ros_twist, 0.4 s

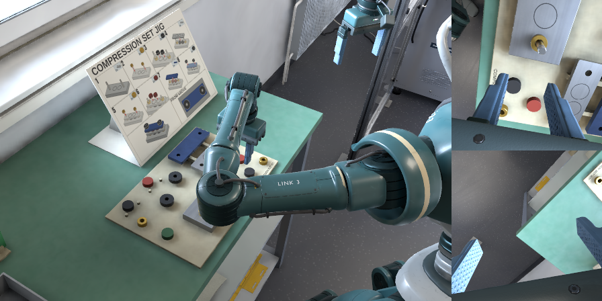R 416 17 326, 0 0 -100, 0 100 0, 110. L 396 347 114, 0 0 -100, 83 56 0, 43. Base. Camera -366 798 933, 65 -35 -67, -43 -90 5

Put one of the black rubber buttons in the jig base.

right_twist: {linear: {x: 0.000, y: 0.000, z: 0.000}, angular: {x: 0.00, y: 0.00, z: 0.00}}
right_gripper: {position: 0.110}
left_twist: {linear: {x: 0.035, y: -0.099, z: -0.067}, angular: {x: 0.00, y: 0.00, z: 0.00}}
left_gripper: {position: 0.043}
cmd_vel: {linear: {x: 0.000, y: 0.000}, angular: {z: 0.000}}
